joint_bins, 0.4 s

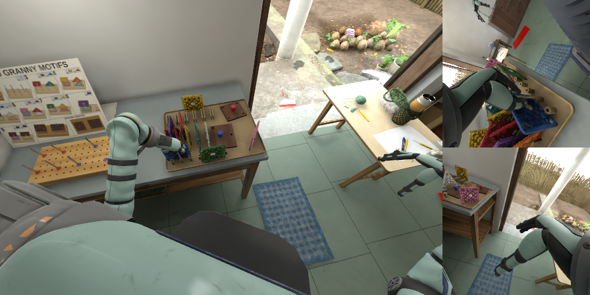R joints 19 22 32 108 110 -138 42, 421 -338 175, -15 40 -90, 94 34 0, 81, tips 13 -10 103, 18 89 104, 3 90 105. L joints -2 12 22 125 98 -128 -27, 334 294 83, 20 7 -98, -34 94 0, 6, tips 13 -26 105, 13 -53 105, 5 -36 62. Torso joints 285. Base. Head 20 54. Camera 102 25 618, 48 20 -85, 34 -94 -3

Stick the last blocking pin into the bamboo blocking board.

128 128 128 128 128 128 128 255 128 128 128 128 128 128 128 128 128 126 129 126 126 124 134 123 19 128 128 128 128 128 128 128 128 128 128 128 128 128 128 128
